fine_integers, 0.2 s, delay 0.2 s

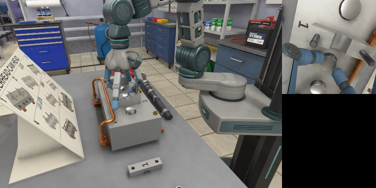R 499 181 126, 0 1 -100, 100 -5 0, 26, tips 0 -24 154, 119 0 143, 0 21 153, -109 0 150. Base. Camera 386 738 413, 8 -88 -47, -100 -8 -3
49894,18092,12640,-22724,-21653,-95,2579,0,-2417,15413,11865,0,14261,0,2063,15314,-10902,0,15004,0,0,0

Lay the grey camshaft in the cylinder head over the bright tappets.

50006,17894,18612,-23370,-20968,-108,4184,0,-3089,15728,12428,0,13772,0,3012,15763,-12475,0,13750,3,0,-12
